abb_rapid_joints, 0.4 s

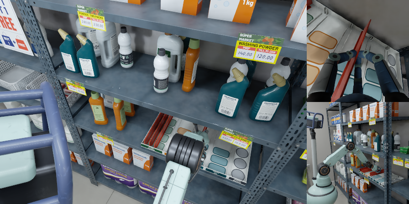R joints 0 46 95 0 -22 91, 736 -3 81, 83 0 -56, 0 -100 0, 1, tips 0 -12 146, 6 4 145, -6 4 146. Torso joints 313. Base. Camera -85 -71 1071, 66 30 -69, 41 -91 0
MoveAbsJ [0.3,46.2,95.3,-0.4,-22.1,90.5], vmax, fine, tool0;
g_MoveTo 0.9;
Set_thumb [0.0,-11.8,145.9];
Set_index [5.7,3.5,145.4];
Set_middle [-5.7,3.7,146.2];
Set_torso [313.2];
Set_base [0.0,0.0,0.0];

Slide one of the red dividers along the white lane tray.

MoveAbsJ [5.1,46.5,94.8,-11.8,-22.8,98.9], vmax, fine, tool0;
g_MoveTo 0.0;
Set_thumb [0.0,-1.7,140.7];
Set_index [-7.0,-3.5,137.1];
Set_middle [6.9,-3.6,137.5];
Set_base [0.1,0.0,0.0];
